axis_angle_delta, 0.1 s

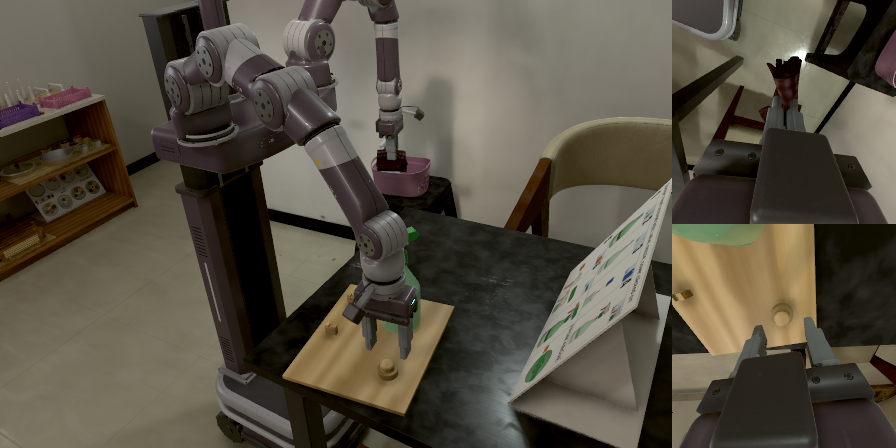R 544 -303 828, 0 0 -100, 99 13 0, 53. L 119 476 808, 0 1 -100, -19 98 1, 8. Base. Camera 926 -914 1488, -53 69 -49, 82 56 -10

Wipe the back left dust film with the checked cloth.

right position: 0.0 0.1 0.1; rotation: 0.92 -0.40 -0.04 0.1
left position: -0.1 0.0 0.0; rotation: -0.19 0.02 0.98 0.2; gripper: 0.6
base: 0.0 0.0 0.0
